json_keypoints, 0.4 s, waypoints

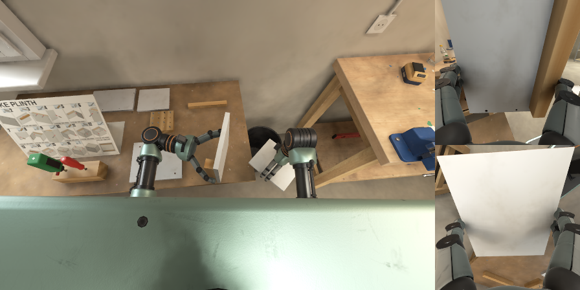R 366 -242 118, 3 0 -100, -74 67 -2, 126, tips 0 -81 142, 12 81 142, -12 81 143. L 330 -6 287, -27 -96 5, -96 26 -11, 126, tips 0 82 140, 12 -81 142, -12 -81 142. Base. Camera 114 -1 830, 42 0 -91, 1 -100 0
{"right": {"points": [362.1, -242.9, 237.7, 420.3, -291.2, 119.3, 311.8, -193.5, 116.2], "thumb": [0.0, -80.8, 142.2], "index": [11.5, 80.7, 142.3], "middle": [-11.5, 80.9, 142.7]}, "left": {"points": [362.2, 109.1, 280.8, 259.7, 13.1, 278.9, 399.6, -25.5, 295.4], "thumb": [0.0, 81.8, 139.9], "index": [11.5, -81.5, 142.1], "middle": [-11.5, -81.4, 141.8]}, "base": [0.0, 0.0, 0.000]}

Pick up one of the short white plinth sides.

{"right": {"points": [361.5, -242.3, 238.7, 419.8, -290.7, 120.4, 311.3, -193.0, 117.2], "thumb": [0.0, -37.1, 151.1], "index": [11.5, 51.5, 150.5], "middle": [-11.5, 50.6, 151.7]}, "left": {"points": [361.4, 109.6, 281.5, 258.9, 13.5, 279.8, 398.8, -25.0, 296.2], "thumb": [0.0, 34.9, 149.9], "index": [11.5, -38.2, 151.2], "middle": [-11.5, -39.2, 150.9]}, "base": [-0.8, -0.1, -0.036]}
